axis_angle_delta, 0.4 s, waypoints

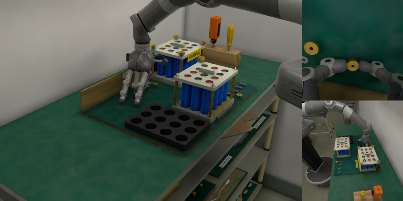R 725 237 16, -2 2 -100, -65 76 3, 20, tips 0 -22 158, 30 125 157, 0 21 161, -30 125 157. Base. Camera -393 843 623, 77 -45 -45, -50 -87 2

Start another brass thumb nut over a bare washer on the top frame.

position: 0.0 0.0 0.0; gripper: 0.3; thumb: 0.0 0.4 -0.3; index: 0.0 -0.7 0.6; middle: 0.0 -1.0 -0.5; ring: 0.0 -0.7 0.6
base: 0.0 0.0 0.0
